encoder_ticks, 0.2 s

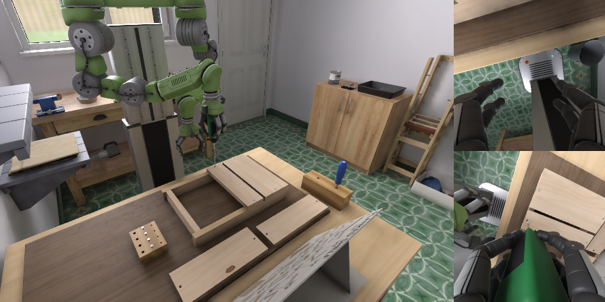R joints -53 -18 85 44 53 -141 83, 339 134 253, 4 0 -100, 91 41 4, 19, tips 20 -16 144, 18 18 146, -18 16 145, -18 -17 145. L joints -50 -58 34 117 38 -115 164, 164 98 97, 0 0 -100, -25 -97 0, 87, tips 19 51 146, 18 -51 147, -18 -51 147, -18 51 147. Torso joints 837. Base. Camera 1113 -312 700, -71 47 -52, 56 83 -1
1443,1839,3015,2553,2650,439,2997,19,20,-16,144,18,18,146,-18,16,145,-18,-17,145,1477,1392,2434,3384,2481,742,3912,87,19,51,146,18,-51,147,-18,-51,147,-18,51,147,837,0,0,2048

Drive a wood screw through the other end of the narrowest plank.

1442,1835,3018,2554,2651,438,2998,4,19,19,120,18,-35,103,-18,-34,103,-18,35,103,1476,1393,2434,3384,2481,742,3912,87,19,52,146,18,-52,147,-18,-52,147,-18,51,147,837,0,0,2048
